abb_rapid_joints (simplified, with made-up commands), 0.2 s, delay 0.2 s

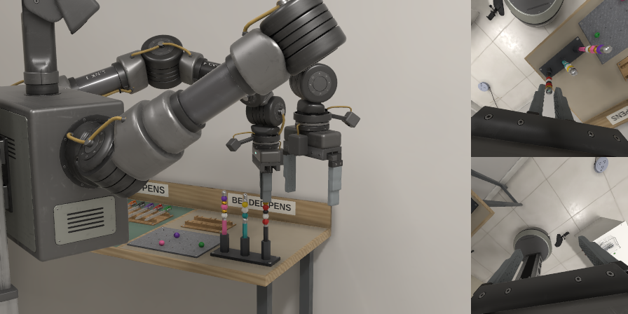R joints 143 46 -128 122 -75 31 158, 427 -347 278, 0 0 -100, 0 -100 0, 110. L joints 110 -9 -118 62 -72 32 134, 593 -1 168, 0 0 -100, 45 89 0, 19. Torso joints 669. Camera -478 -1349 640, 58 79 -21, 81 -59 -1
T_ROB_R: MoveAbsJ [143.3,46.3,-127.8,121.8,-75.5,31.3,157.5], v10, fine, tool0;
T_ROB_R: g_MoveTo 110.0;
T_ROB_L: MoveAbsJ [110.1,-9.0,-117.6,61.9,-71.7,31.8,134.2], v10, fine, tool0;
T_ROB_L: g_MoveTo 18.8;
Set_torso [668.8];

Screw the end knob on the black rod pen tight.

T_ROB_R: MoveAbsJ [143.3,46.3,-127.8,121.9,-75.5,31.2,157.6], v10, fine, tool0;
T_ROB_L: MoveAbsJ [108.3,-8.3,-113.4,60.7,-75.5,28.5,157.3], v100, fine, tool0;
T_ROB_L: g_MoveTo 8.8;
